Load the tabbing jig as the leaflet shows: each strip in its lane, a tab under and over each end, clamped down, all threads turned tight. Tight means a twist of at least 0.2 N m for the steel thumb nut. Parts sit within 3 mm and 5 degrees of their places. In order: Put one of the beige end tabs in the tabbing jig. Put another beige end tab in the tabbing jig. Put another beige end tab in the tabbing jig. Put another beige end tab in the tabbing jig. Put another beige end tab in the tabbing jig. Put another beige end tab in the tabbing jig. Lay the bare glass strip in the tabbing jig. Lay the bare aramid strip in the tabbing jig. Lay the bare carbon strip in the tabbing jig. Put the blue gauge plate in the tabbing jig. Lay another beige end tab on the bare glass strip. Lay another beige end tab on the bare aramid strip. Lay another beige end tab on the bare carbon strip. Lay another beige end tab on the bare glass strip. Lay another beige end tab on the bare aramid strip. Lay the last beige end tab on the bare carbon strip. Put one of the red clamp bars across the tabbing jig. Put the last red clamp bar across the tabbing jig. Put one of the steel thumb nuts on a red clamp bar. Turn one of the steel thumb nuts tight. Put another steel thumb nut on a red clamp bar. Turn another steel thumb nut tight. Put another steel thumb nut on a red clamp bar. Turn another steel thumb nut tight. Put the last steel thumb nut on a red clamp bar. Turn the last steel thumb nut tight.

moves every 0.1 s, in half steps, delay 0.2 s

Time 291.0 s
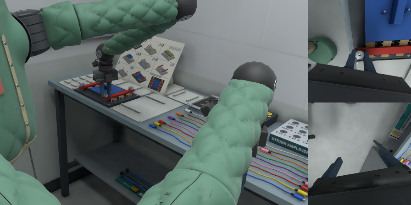C523 R553612409500600500519500598110e489573300 L448661635500600500587500549023e522537563

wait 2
L498498498500546500500
L498498498500594500500
L498498498500610500500
L498498498500610500500
L498498498500610500500
L496498498500612500500
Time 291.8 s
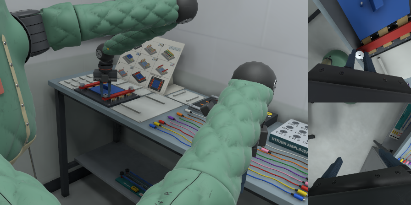C523 R553612409500600500519500598110e489573300 L448661635500600500599500487023e524541561

L498498498500610500500
L498498498500610498500
L498498498500612498500
L498498498500610500500
L498498498500608500500
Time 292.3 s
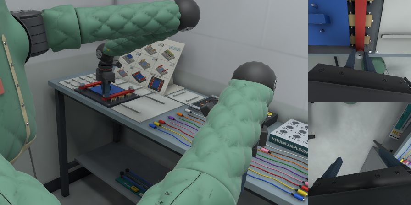C523 R553612409500600500519500598110e489573300 L448661635500600500537500407023e526548558

L498498498500610500500
L496498498500610500500
L498498498500610500500
L498498498500610500500
L498498498500610500500
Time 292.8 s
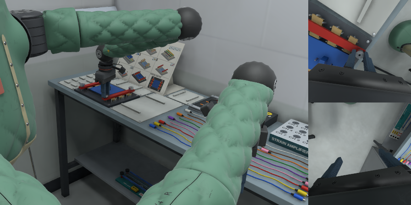C523 R553612409500600500519500598110e489573300 L448661635500600500439500421023e528556554

L498498498500610500500
L498498498500610500500
L498498498500610500500
L498498498500610500500
L498498498500612500500e505538478
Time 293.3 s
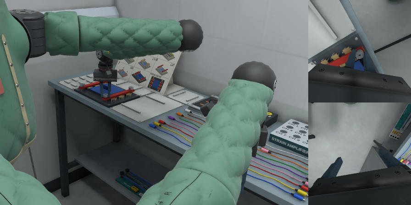C523 R553612409500600500519500598110e489573300 L448661635500600500401500512023e530566550

L498498498500608500500
L498498498500610500500
L498498498500610500500
L498498498500612500500
L498498498500604500510
